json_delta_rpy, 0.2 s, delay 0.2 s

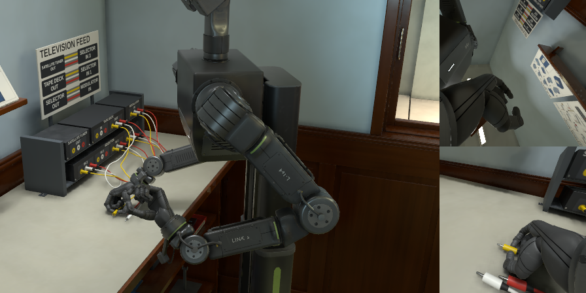R 302 -314 3, 26 47 -84, 88 -47 0, 2, tips 15 27 90, 16 47 91, 5 36 57, -8 35 51, -18 34 46. L 286 156 291, 91 3 41, 17 89 -43, 11, tips 14 -23 91, 14 -56 92, 6 -37 63, -8 -34 56, -18 -33 50. Base. Camera 345 1395 892, -20 -91 -36, -98 21 3

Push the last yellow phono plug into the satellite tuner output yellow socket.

{"right": {"position": {"x": 0.5, "y": -1.3, "z": 22.0}, "rotation": {"roll": 0.8, "pitch": 1.4, "yaw": -2.1}, "grip": 0.00}}
